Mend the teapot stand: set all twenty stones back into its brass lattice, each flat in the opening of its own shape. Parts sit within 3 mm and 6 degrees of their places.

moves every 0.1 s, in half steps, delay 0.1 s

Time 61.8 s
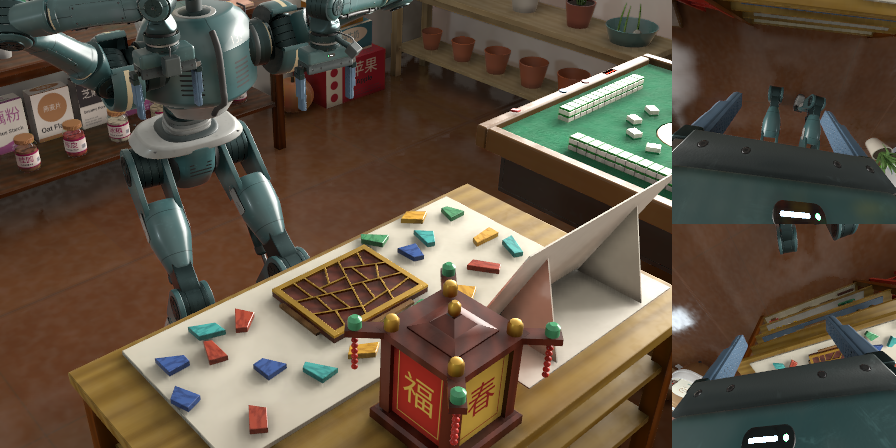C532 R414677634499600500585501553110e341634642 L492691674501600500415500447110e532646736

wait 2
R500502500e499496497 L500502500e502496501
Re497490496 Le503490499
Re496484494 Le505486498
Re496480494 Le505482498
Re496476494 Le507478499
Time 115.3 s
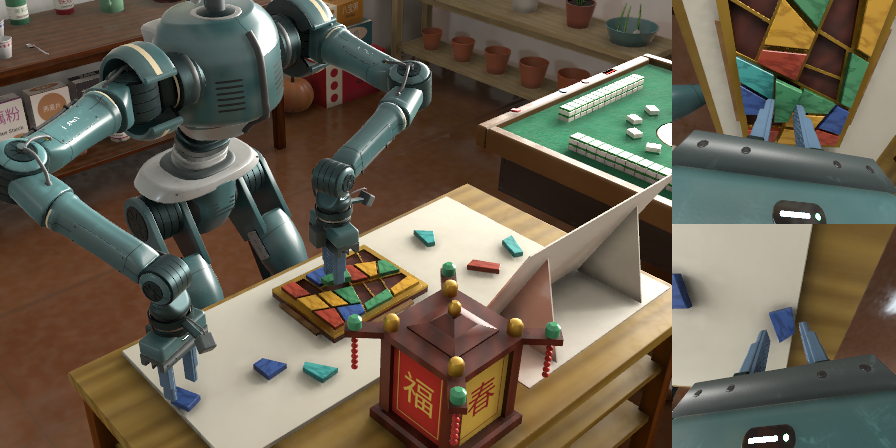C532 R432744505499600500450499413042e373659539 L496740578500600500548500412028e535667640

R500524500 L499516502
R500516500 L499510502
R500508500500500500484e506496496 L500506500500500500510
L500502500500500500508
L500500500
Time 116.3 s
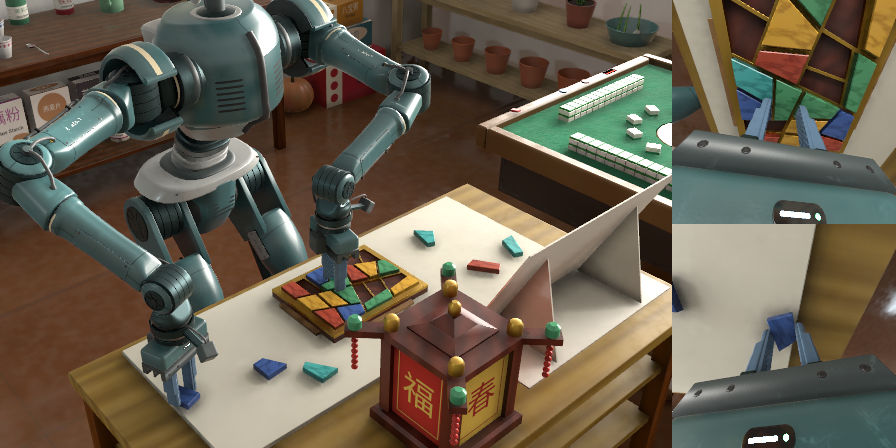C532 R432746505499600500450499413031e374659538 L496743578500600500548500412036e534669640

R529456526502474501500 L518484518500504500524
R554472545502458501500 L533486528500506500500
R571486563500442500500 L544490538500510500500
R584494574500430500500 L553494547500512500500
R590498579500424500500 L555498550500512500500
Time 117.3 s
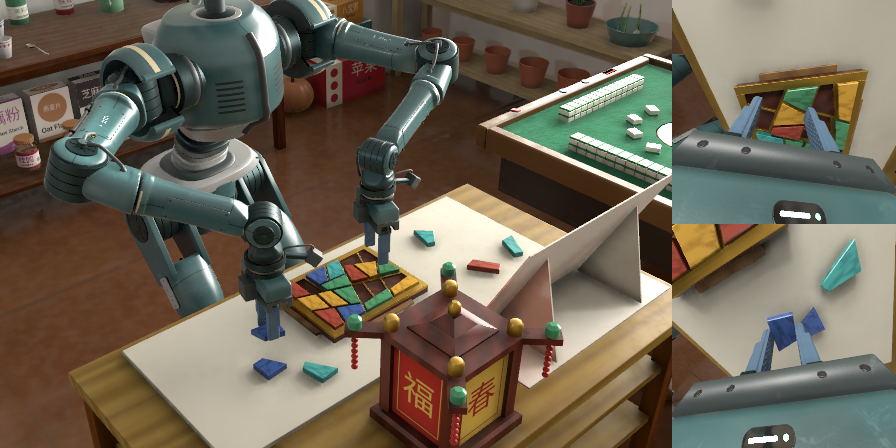C532 R469738536498600500553501415031e398655533 L518739598500600499532499405060e551663661

R594500581500422500500e606500508 L557500551500514500500
R594500581500422500500 L558500554502512501500
R594500581501420498500 L558500554502512501500
R593498583503420499500 L557500551500512500500
R593500583501420498500 L557500551500512500500
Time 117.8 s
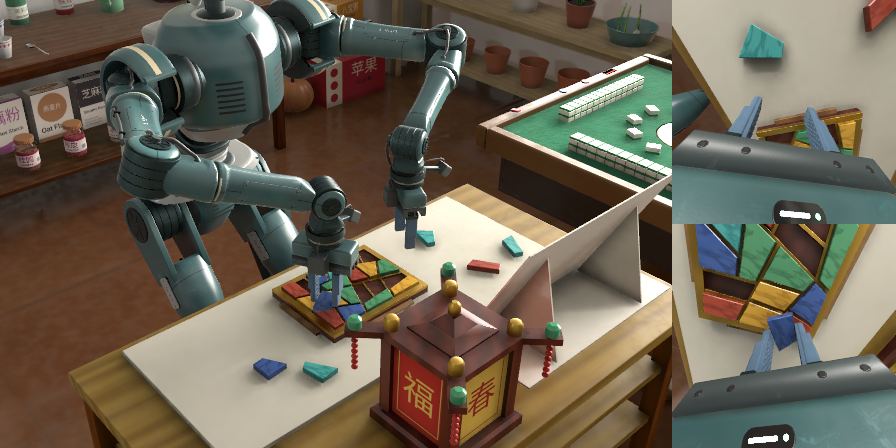C532 R494738558498600500596501471031e425656536 L533739612500600499521500402060e557661678

R588504578501426498500 L555504550501512498500
R581506570501432498500 L551508546501512498500
R563510557501446498500 L538512535500510500500
R544512538501462498500 L528514525
R523510521500480500500 L513510513502502501500
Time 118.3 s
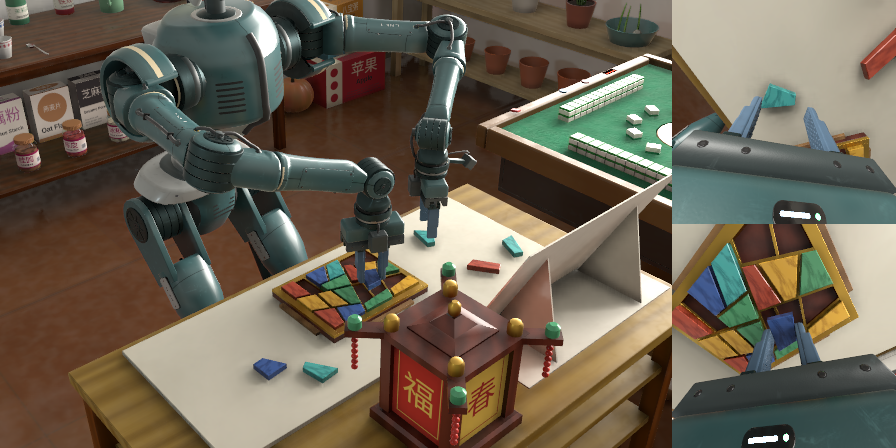C532 R514739575499600500595501530031e448660547 L546741623500600499511499401060e558661693

L504504504
hold
R499500497 L500500500
hold
R501508498 L500510500
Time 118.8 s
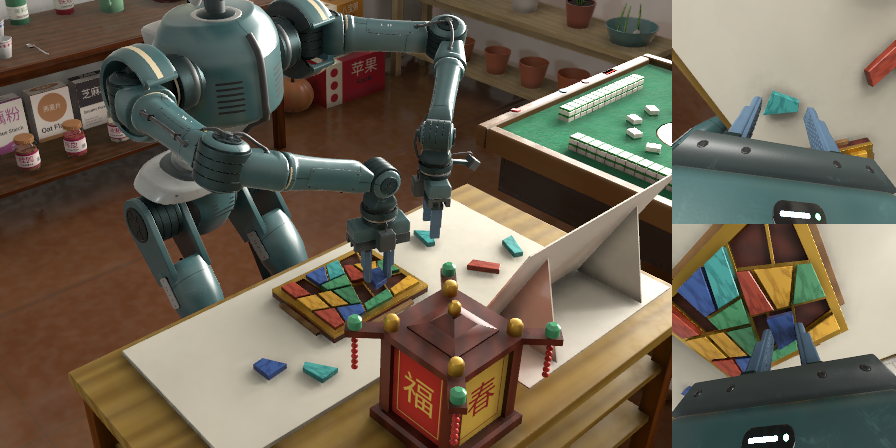C532 R516740577499600500594501535031e451661549 L547742624500600500510500401060e558661694

R499516497499498497500 L500520500
R498522499 L500524500499500497500
R498522499 L500522500e499504493
R500516500 L500516500500500500500e500498496
R500508500500500500510 L500508500500500500484e500498496
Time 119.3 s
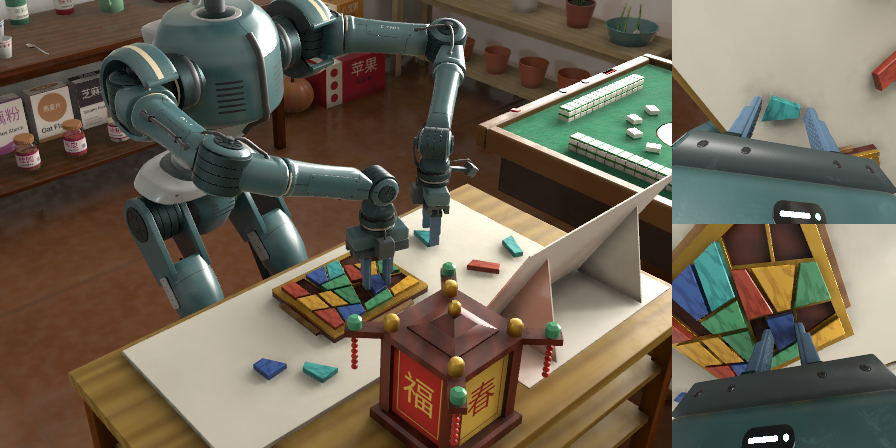C532 R516745577500600500593500536031e451663549 L547747624501600500510500401060e558663693

R500504500500500500508 L500502500e500502500
hold
hold
R500498500
R500488500 L500482500
R500478500 L500458500
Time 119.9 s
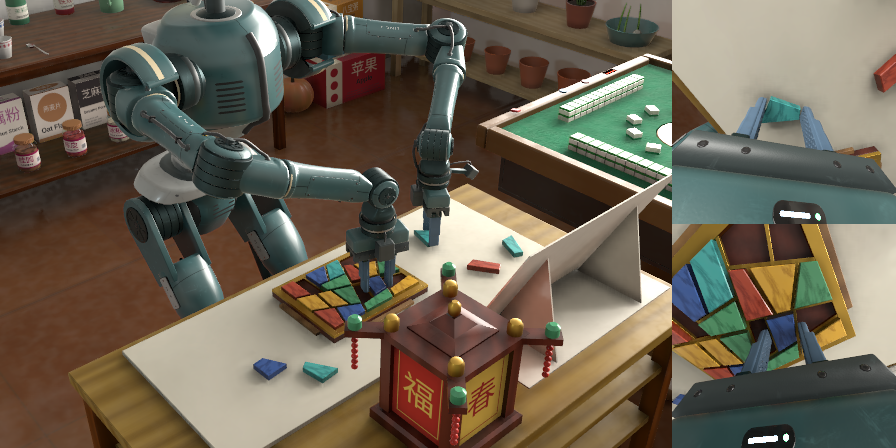C532 R516745577500600500593500536039e451664549 L547747624501600500510500401048e558663693

R493474487500496500500 L494448490499486502500
R484476470500488500500 L486454479499470502500
R472484445502480501500 L477470461500448500500
R464492426501474503500e449486468 L472486448500428500500
R456498410499468502500e441488466 L466498438500412500500
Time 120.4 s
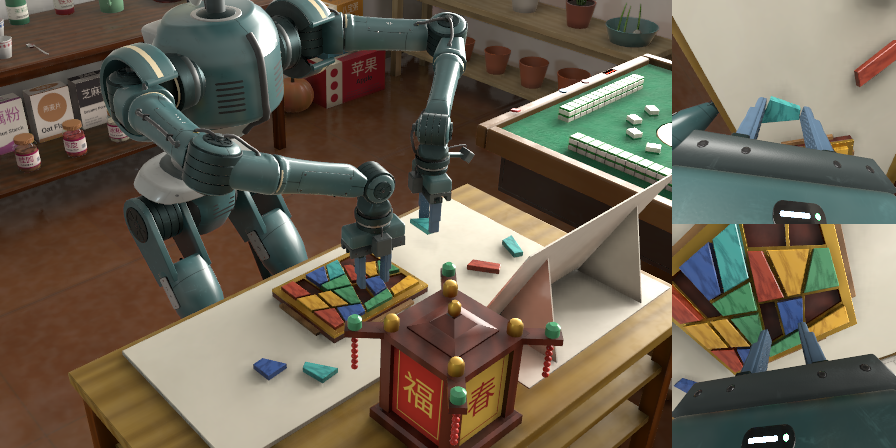C532 R513740571500600500590500543039e446660546 L544737620500600499531499405048e558659691

R451500406500466500500e438492467 L464500435500406500500
R448500402500464500500 L460500433500402500500
R449500401500464500500 L461500431500400500500
R449500401500464500500 L461500431498400499500e479504431
R450500403500464500500 L462500434498400499500e475504434
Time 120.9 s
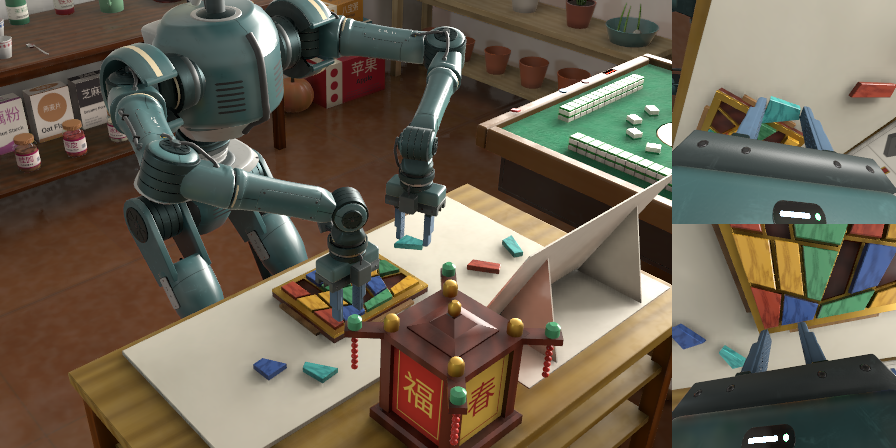C532 R500740546499600500573500568039e430659537 L535737603500600500592500460048e555662673

R453502407498466499500 L463500436498406499500e473506437
R457506416497470501500 L466504443500414500500e472512444
R465514435499476502500 L473512455500432500500e476512454
R477514453500482500500 L483514467499452502500
R488510474500490500500 L491512482498474499500
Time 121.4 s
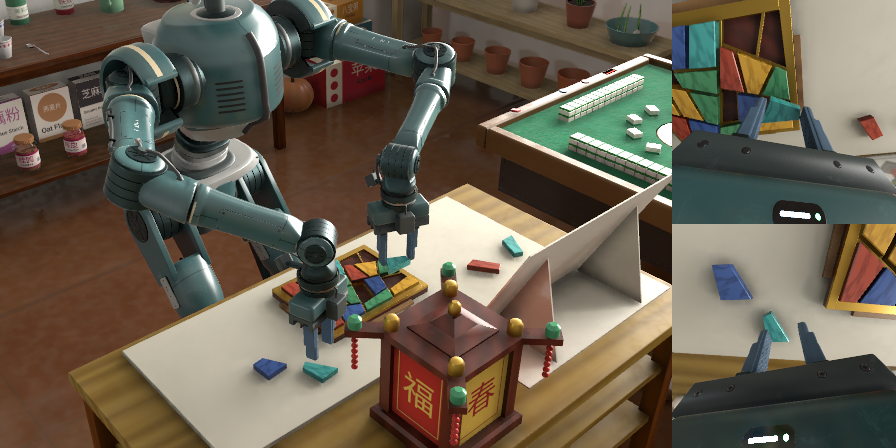C532 R488741524499600500551500586039e419660534 L526738588501600500593499537048e548664657

R496502489
R500500500
hold
hold
R500512500 L500506500
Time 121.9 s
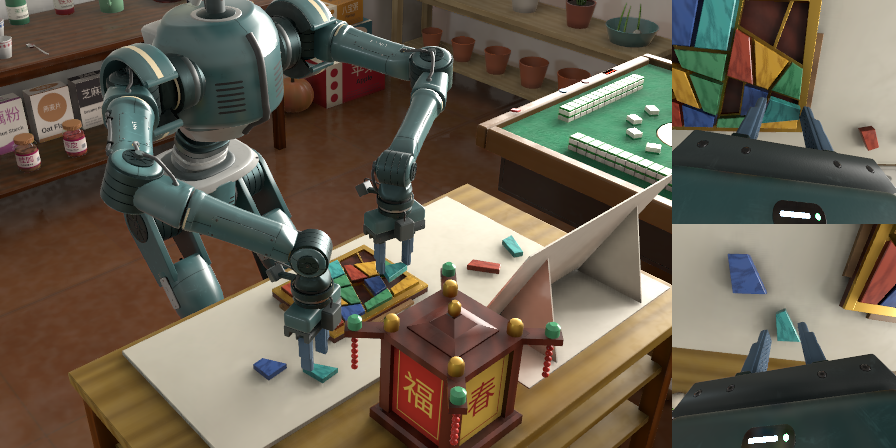C532 R487742521499600500547500588039e418661534 L525739585501600500588499547048e547665654

R499524502 L502516501499498502500
R499530502 L503520499
R502524501 L501516498
R502516501 L498510499
R500508500499500502484 L500504500500500500510
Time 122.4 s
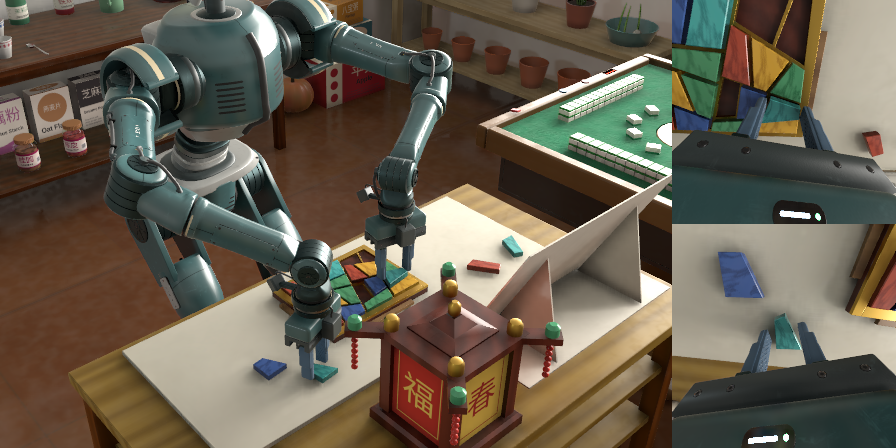C532 R487747521499600500547500588039e419663534 L525743585500600499588500548048e547667654

L500502500500500500508
R500500500500500500500 L500500500
hold
R500498500
R500482500 L500494500
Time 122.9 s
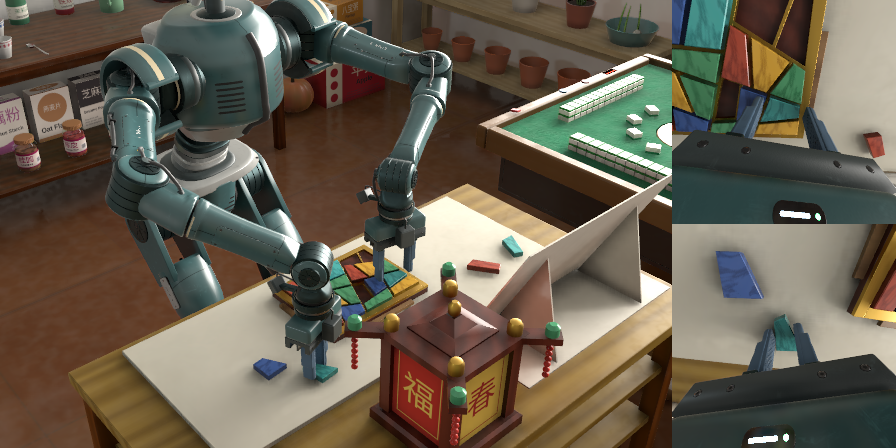C532 R487748521499600500547501588027e420664535 L525743585500600499588500548056e547667654

R501458503 L502488501
R504450518500504500500 L513482506500502500500
R511454539500508500500 L529480514500504500479
R519470568500512500500 L553486524502506501500
R527484592500518500500e523484503 L572492534502508501500
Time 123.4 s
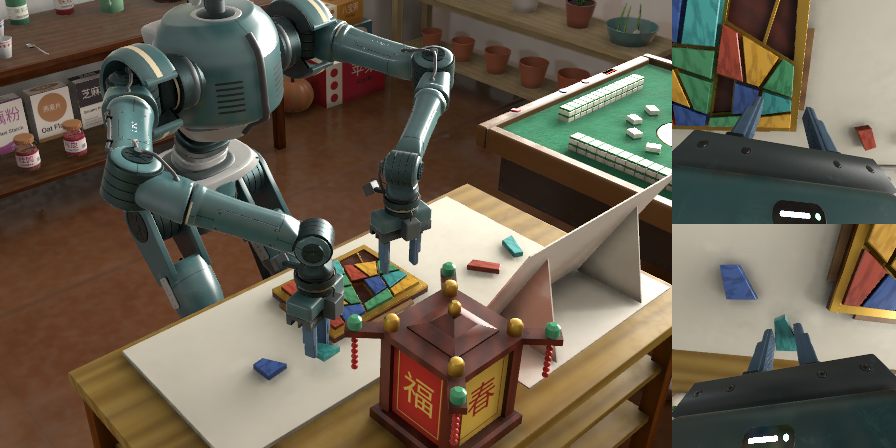C532 R488739526499600500551501586027e418660534 L529740587500600499589500546051e548665656

R532496610500522500500e536488509 L588496540500510500500
R536498619500524500500e547490513 L593498542500510500500
R536502624502524501500 L596500546500510500500
R536500624502524501500 L596500544500512500500
R536500624500526500500 L596500544500512500500
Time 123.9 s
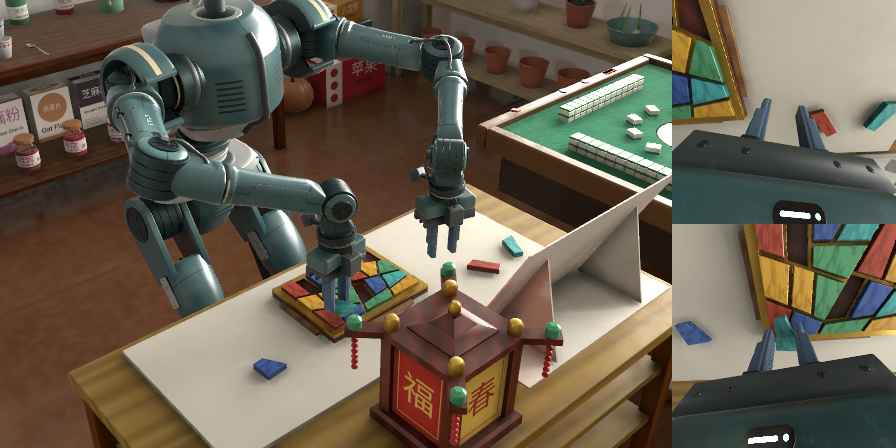C532 R497738556499600500567501574027e428657537 L552739598500600500592500538035e554664669

R536500624501526498500 L595500543501510498500
R536500624501526498500 L594500545501510498500
R534500623500524500500 L592500544500510500500
R534502615500524500500 L588504542500510500500
R532506606500522500500e569508555 L582508537500510500500
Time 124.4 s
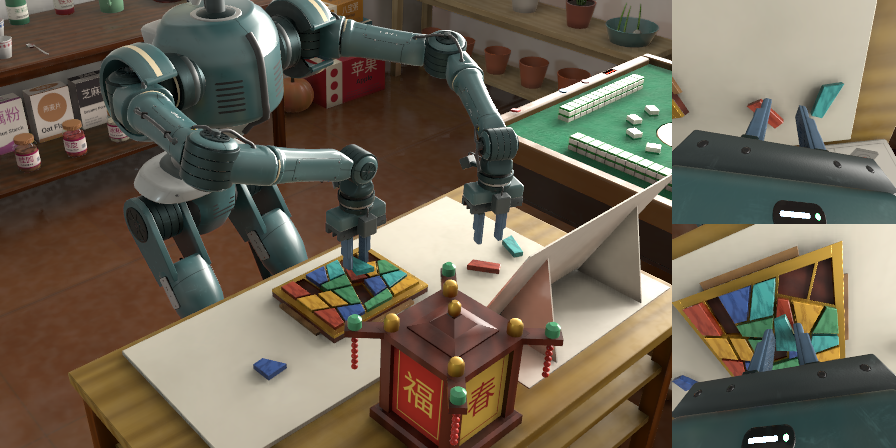C532 R507738588499600499582501558027e447659546 L577739609500600500596500529035e556664678

R526510582501518498500e554508548 L563512530500508500500
R518514558501512498500e535506533 L544514520498506499500
R509510531e518506518 L523510512
R504504511502502501500 L510502503
R499500502 L503500499501500498500
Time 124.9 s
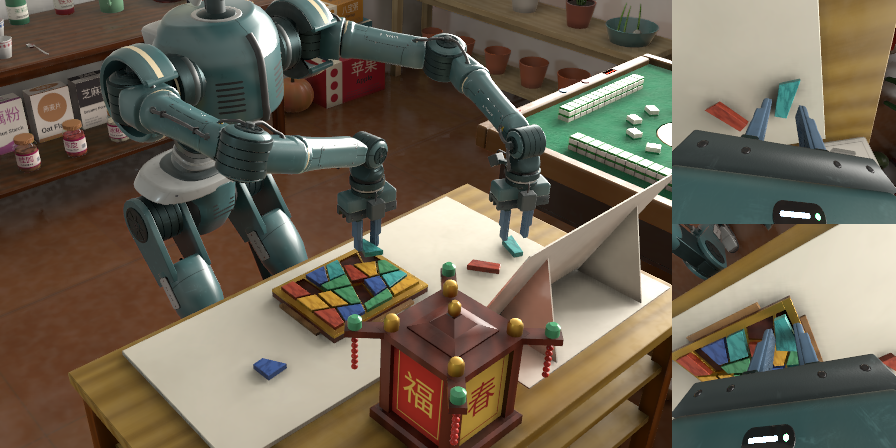C532 R512740604500600499588501548027e460660557 L590742615500600500597500524035e557667680

hold
hold
R501506498 L498510499
R500516496 L498522499
R500524496 L498528499
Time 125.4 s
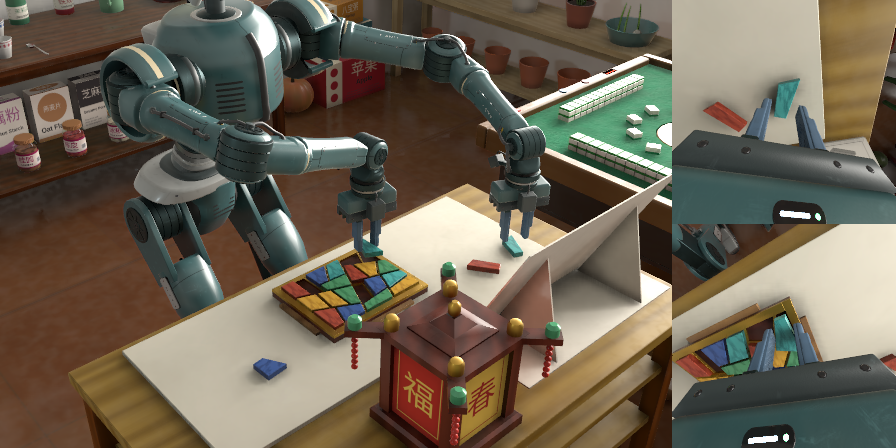C532 R512741604499600500588501547027e460661557 L590743615501600500597499524035e556667679

R501522498 L500524500
R499514502 L500514500
R500508500499500497510 L500508500501500498484
R500504500498500499508
R500500500500500500500 L498500499500500500500
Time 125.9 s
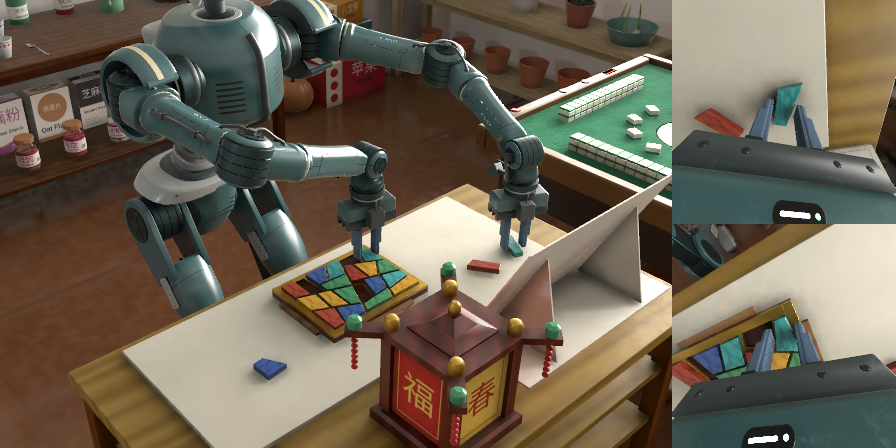C532 R512745604500600500588500547034e460664557 L590747615501600501597498524026e556670678

L500500500
L500498500
R500490500 L500482500
R498480499 L498458499
R493476487500506500500 L487450494500514500500
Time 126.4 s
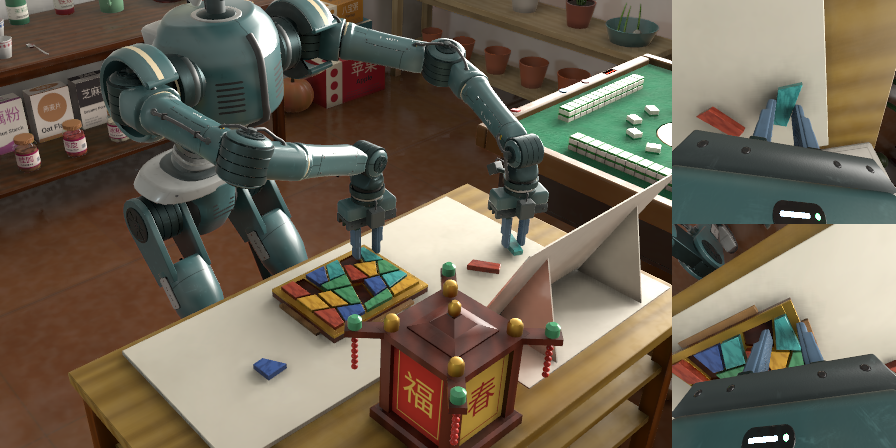C532 R512744604500600500588500548035e460663557 L590745614501600500597499524024e556669678

R485478472500512500517 L473456486500530500500
R472484450500522500500 L451472473502554501500e500478496
R461490431500530500500 L433482464502574501500e498484490
R455496417500536500500 L419494457502588501500e496490482
R453498411500538500500 L413498454500594500500
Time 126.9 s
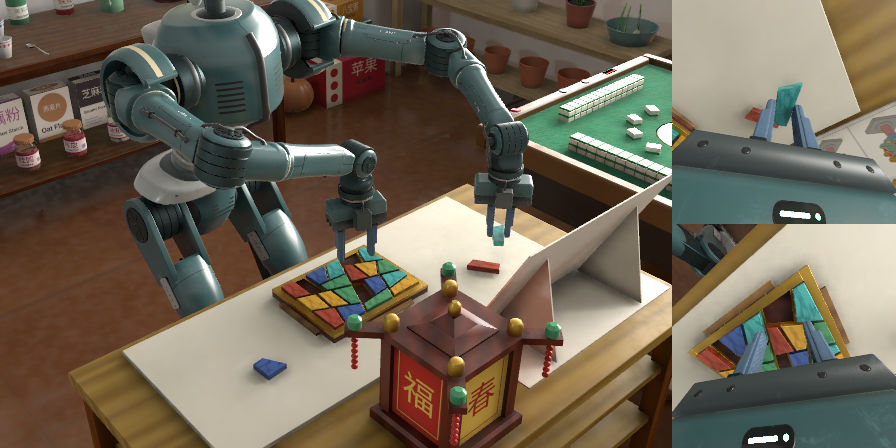C532 R505740592500600500595500531052e452659549 L578737609501600501598499480024e557664678

R450498408500540500500 L410500452500596500500
R448502409499540502500 L409500454500598500500
R448502407499540502500 L409500454502600501500
R450500408500540500500 L410500452502598501500
R450500408500540500500 L412500453502598501500
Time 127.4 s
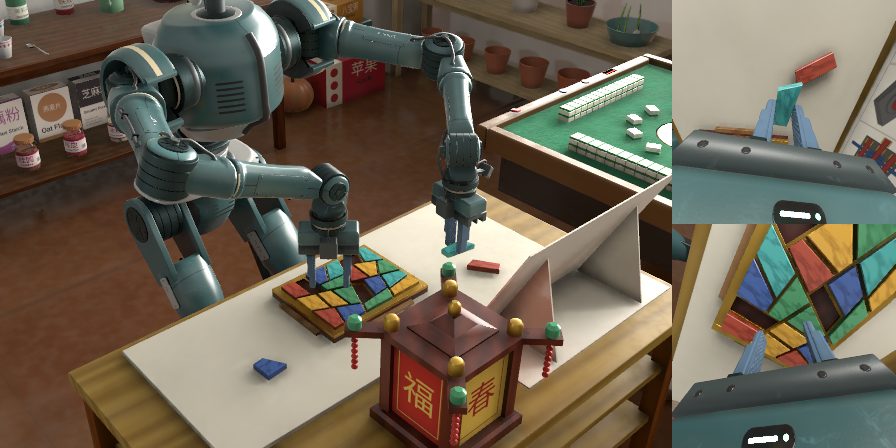C532 R492739568500600500600500495052e431658538 L554737597502600500546500411024e554663670

R449500409500540500500 L409500454499598502500
R449500409499540502500e428492486 L409500454499598502500
R449500409499540502500e437492491 L410500452500598500500e470498440
R450500408500540500500 L412500453502598501500e465496440
R450500408500540500500 L412498453502598501500
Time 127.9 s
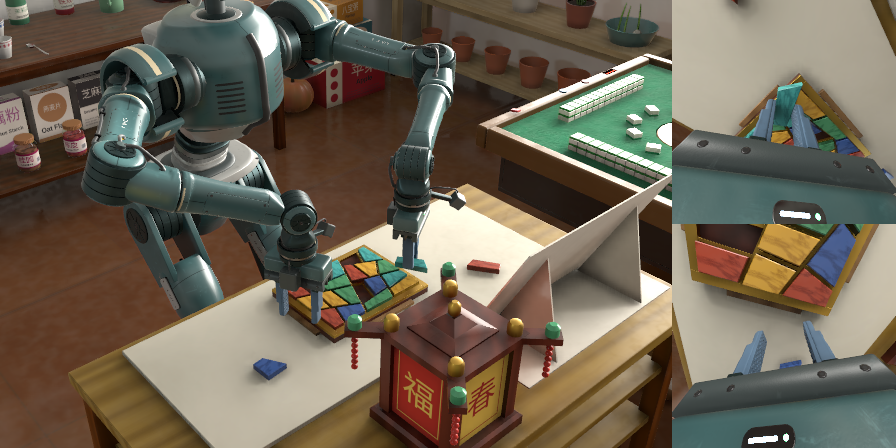C532 R478739544499600500591501460052e412657533 L531737584501600500460500409024e548664657

R454504414500538500500 L414506457500592500500
R456506422500534500500 L421508460499586502500
R466512438500526500500 L439510469499566502500
R477514457500518500500 L459512479500546500500
R489510477498510499500 L479510489500526500500
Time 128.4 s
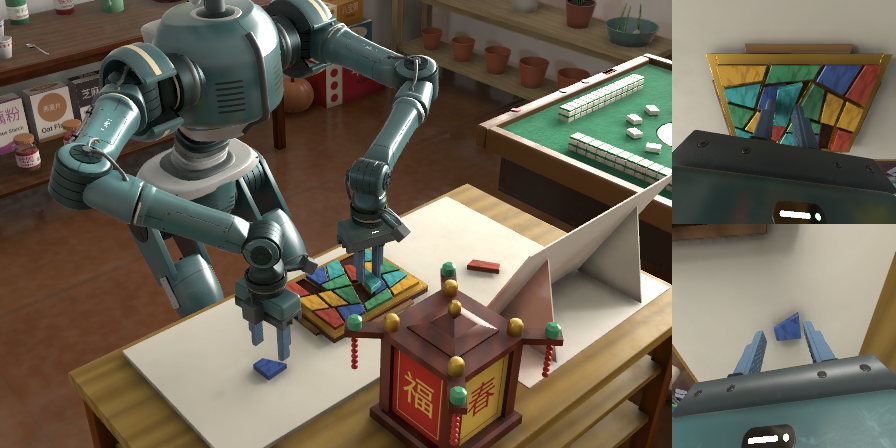C532 R467741525499600500575501434052e399658533 L511738575501600500409500459024e538665643

hold
L498500499500502500500
R500498500499500502500
hold
R500500500
